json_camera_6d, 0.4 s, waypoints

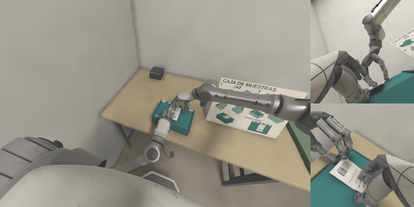R 157 39 685, -6 70 71, -91 -33 25, 35, tips 14 25 134, 25 76 136, 6 77 135, -11 77 131. L 94 84 619, 37 -30 88, -15 91 38, 31, tips 15 -27 134, 25 -74 136, 6 -74 136, -12 -74 132. Base. Camera 1421, 0 -65 -76
{"right": {"position": [0.157, 0.039, 0.685], "rotation": [-0.414, 0.629, -0.658, -0.908, -0.332, 0.254], "gripper": 0.035, "thumb": [0.014, 0.025, 0.134], "index": [0.025, 0.076, 0.136], "middle": [0.006, 0.077, 0.135], "ring": [-0.011, 0.077, 0.131]}, "left": {"position": [0.094, 0.084, 0.619], "rotation": [0.917, 0.272, -0.293, -0.150, 0.913, 0.379], "gripper": 0.031, "thumb": [0.015, -0.027, 0.134], "index": [0.025, -0.074, 0.136], "middle": [0.006, -0.074, 0.136], "ring": [-0.012, -0.074, 0.132]}, "base": [0.000, 0.000, 0.000]}

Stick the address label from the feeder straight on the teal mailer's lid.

{"right": {"position": [0.159, 0.048, 0.693], "rotation": [-0.419, 0.617, -0.666, -0.907, -0.318, 0.275], "gripper": 0.040, "thumb": [0.015, 0.025, 0.134], "index": [0.025, 0.076, 0.136], "middle": [0.006, 0.086, 0.140], "ring": [-0.011, 0.077, 0.131]}, "left": {"position": [0.089, 0.091, 0.614], "rotation": [0.917, 0.271, -0.293, -0.150, 0.914, 0.377], "gripper": 0.030, "thumb": [0.015, -0.027, 0.134], "index": [0.025, -0.074, 0.135], "middle": [0.006, -0.074, 0.136], "ring": [-0.012, -0.073, 0.131]}, "base": [0.000, 0.000, 0.000]}
